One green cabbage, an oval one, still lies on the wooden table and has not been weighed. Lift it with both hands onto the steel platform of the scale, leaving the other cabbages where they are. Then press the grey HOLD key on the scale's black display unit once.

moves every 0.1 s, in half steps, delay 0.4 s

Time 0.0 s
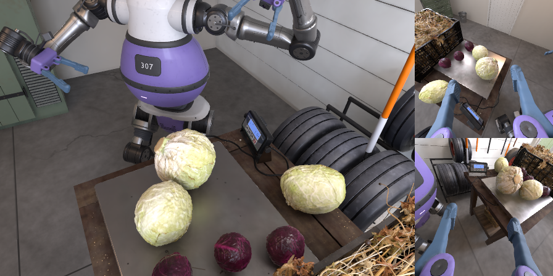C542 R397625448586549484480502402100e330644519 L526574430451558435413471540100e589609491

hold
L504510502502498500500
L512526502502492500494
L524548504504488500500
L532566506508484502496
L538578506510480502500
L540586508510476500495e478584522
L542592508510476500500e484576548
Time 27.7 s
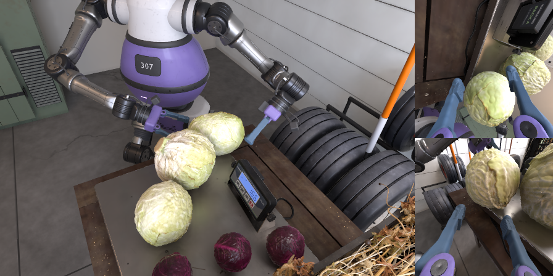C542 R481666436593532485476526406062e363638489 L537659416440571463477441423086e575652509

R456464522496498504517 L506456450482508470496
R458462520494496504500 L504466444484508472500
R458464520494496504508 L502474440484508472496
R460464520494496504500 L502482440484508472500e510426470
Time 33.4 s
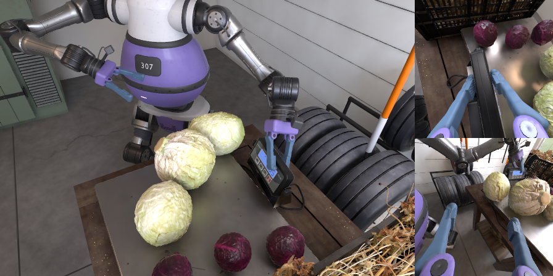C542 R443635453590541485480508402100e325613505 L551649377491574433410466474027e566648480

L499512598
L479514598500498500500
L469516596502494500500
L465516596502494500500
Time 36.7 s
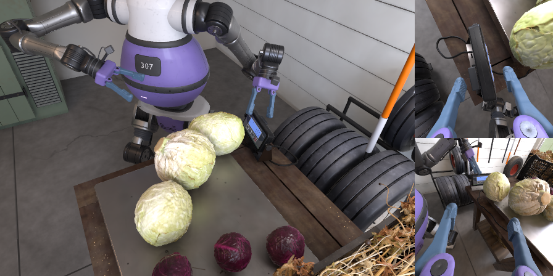C542 R443635453590541485480508402100e325613505 L549661451483583447409466476075e558664544

L478558498498500502500
L482548496498500502500
L486532498
hold
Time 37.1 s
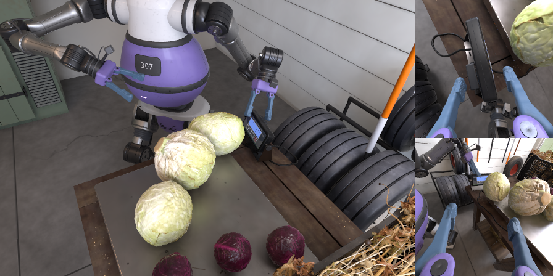C542 R443635453590541485480508402100e325613505 L548666452480581444410463478075e551666549

hold
L502500498500500500470
hold
L500500500
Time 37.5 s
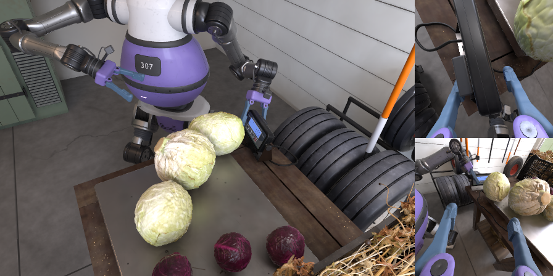C542 R443635453590541485480508402100e325613505 L544675451479580443410461479075e544668554

hold
hold
hold
L498498500500500500527
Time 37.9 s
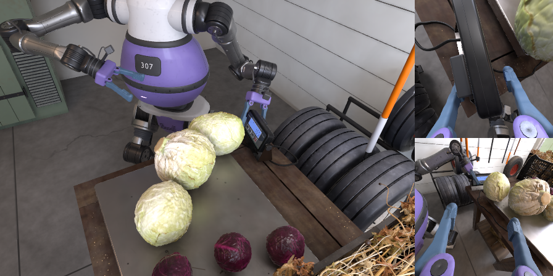C542 R443635453590541485480508402100e325613505 L544676451479580443410461479073e544668554

hold
hold
hold
hold
hold
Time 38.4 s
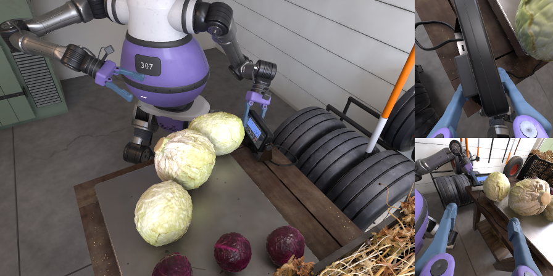C542 R443635453590541485480508402100e325613505 L544676451479580443410461479049e543668554

L502500500
L506486502
L512468504500500500504
L520450506
L524436504500500500512
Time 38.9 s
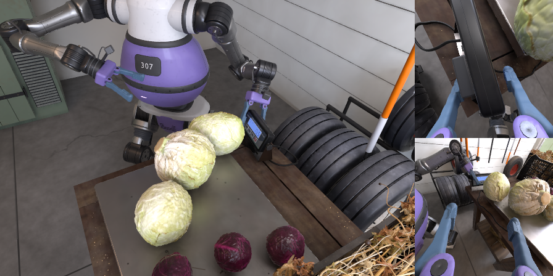C542 R443635453590541485480508402100e325613505 L543676451479580443410461479076e544668554

L518426488498500500500
L508422470494498500508
L500430456492498500500
L492440448490498500505
